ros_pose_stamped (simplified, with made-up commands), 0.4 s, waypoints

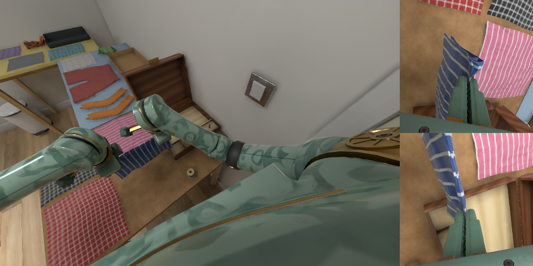R 447 -14 179, 36 7 -93, 91 19 37, 2. L 414 148 180, 37 7 -93, 91 18 38, 2. Base. Camera 110 -29 619, 51 -26 -82, -45 -89 0
right_pose: {position: {x: 0.4471, y: -0.0141, z: 0.1786}, orientation: {x: 0.620, y: 0.762, z: 0.144, w: 0.121}}
right_gripper: {position: 0.0021}
left_pose: {position: {x: 0.4137, y: 0.1477, z: 0.1801}, orientation: {x: 0.625, y: 0.757, z: 0.147, w: 0.125}}
left_gripper: {position: 0.0021}
base: {forward: 0.0000, left: 0.0000, turn_left: 0.000}

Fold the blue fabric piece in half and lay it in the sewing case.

right_pose: {position: {x: 0.4489, y: -0.0163, z: 0.1778}, orientation: {x: 0.620, y: 0.762, z: 0.144, w: 0.121}}
right_gripper: {position: 0.0007}
left_pose: {position: {x: 0.4153, y: 0.1462, z: 0.1797}, orientation: {x: 0.625, y: 0.757, z: 0.148, w: 0.123}}
left_gripper: {position: 0.0009}
base: {forward: 0.0362, left: -0.0226, turn_left: -0.048}
